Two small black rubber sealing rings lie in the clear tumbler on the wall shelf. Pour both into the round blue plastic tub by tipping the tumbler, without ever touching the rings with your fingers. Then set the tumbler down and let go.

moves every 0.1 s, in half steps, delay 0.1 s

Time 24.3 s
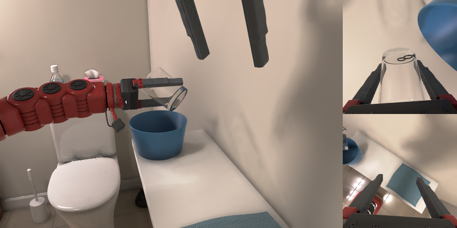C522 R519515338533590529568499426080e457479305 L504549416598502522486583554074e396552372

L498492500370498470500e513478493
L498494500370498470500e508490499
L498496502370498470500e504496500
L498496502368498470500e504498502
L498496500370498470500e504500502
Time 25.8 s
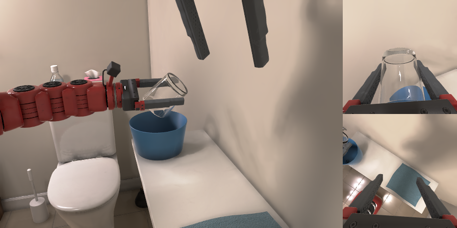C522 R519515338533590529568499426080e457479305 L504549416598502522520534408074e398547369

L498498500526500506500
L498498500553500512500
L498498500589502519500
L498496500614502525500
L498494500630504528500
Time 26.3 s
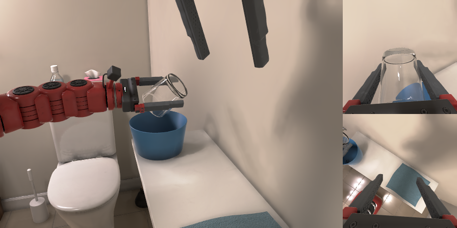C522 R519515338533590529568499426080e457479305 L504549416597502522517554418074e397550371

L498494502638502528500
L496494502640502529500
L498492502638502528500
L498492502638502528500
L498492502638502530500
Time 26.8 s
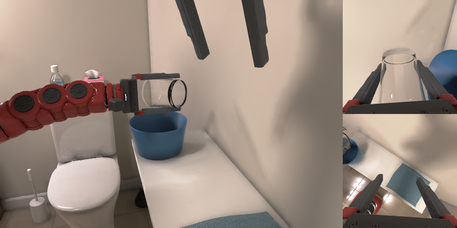C522 R519515338533590529568499426080e457479305 L504549416598502522499600494074e393559380

L498494500638502530500e489518559
L496496498634504530500
L495498484604508532500
L495502465570510535500
L492506445543512539500
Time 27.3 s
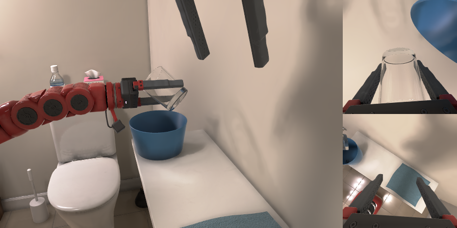C522 R519515338533590529568499426080e457479305 L504549416598503521482564574074e390562391

L489508427531512542500
L488512417525516542500
L489516413525516542500
L488520415523518540500
L488526417525520540500
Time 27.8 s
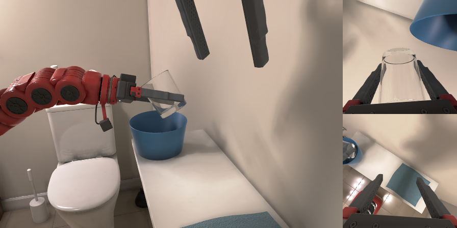C522 R519515338533590529568499426080e457479305 L503552402595525516475538589074e393557392

L488532421523522540500
L488534425525522540500
L487538429523524540500
L487546435523524538500
L486554443523526538500
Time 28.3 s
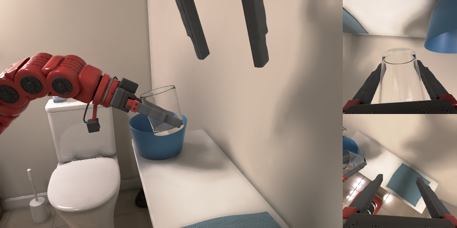C522 R519515338533590529568499426080e457479305 L501558387587548509481516597074e400551390

L486564447521526536500
L490584449514524525500
L490606453509518515500
L491612463504512506500
L492602475
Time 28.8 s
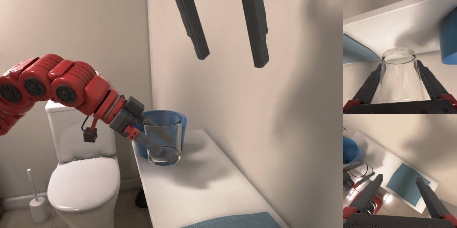C522 R519515338533590529568499426080e457479305 L500573376576565503496500600074e404550387

L493576489
L496550496
hold
hold
hold
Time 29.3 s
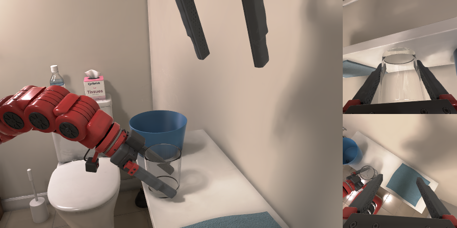C522 R519515338533590529568499426080e457479305 L499589373575566501498500600074e401557386

hold
L498498500500500500510
hold
hold
hold
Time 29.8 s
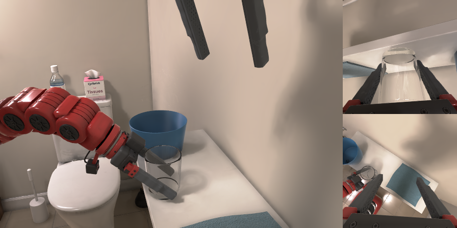C522 R519515338533590529568499426080e457479305 L499589373576565501498500600074e401557385

L496496502
L490492501
L482484501
L468472502
L456462501
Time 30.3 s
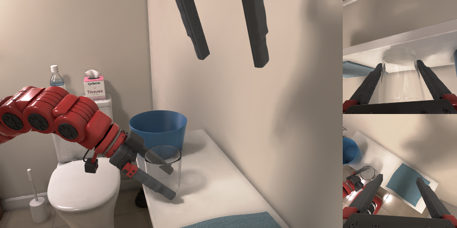C522 R519515338533590529568499426080e457479305 L498588373576565501498500600080e400557386

L442452502
L430438501
L420422500
L416410500
L424414500
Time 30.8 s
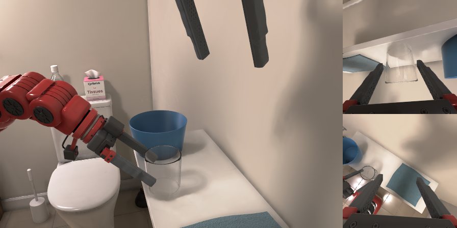C522 R519515338533590529568499426080e457479305 L487579373576565501498500600080e393555387

L442426500
L464452501
hold
L492490501
hold
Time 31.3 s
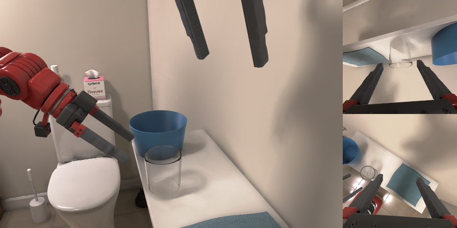C522 R519515338533590529568499426080e457479305 L476566372576565501498500600080e389551387

hold
hold
hold
hold
hold
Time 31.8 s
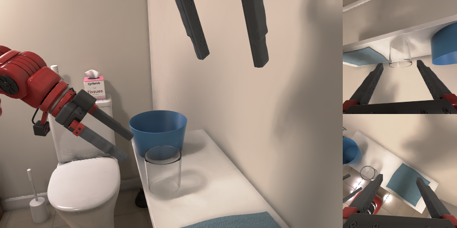C522 R519515338533590529568499426080e457479305 L476566372576565501498500600080e389551387

hold
hold
hold
hold
hold
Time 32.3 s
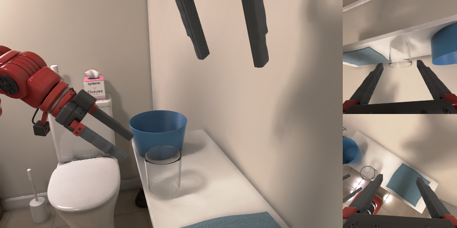C522 R519515338533590529568499426080e457479305 L476566372576566501498500600080e389551387

hold
hold
hold
hold
hold
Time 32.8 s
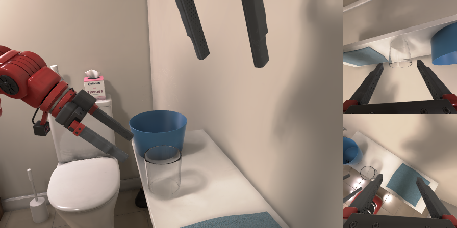C522 R519515338533590529568499426080e457479305 L476566372576566501498500600080e389551387

done
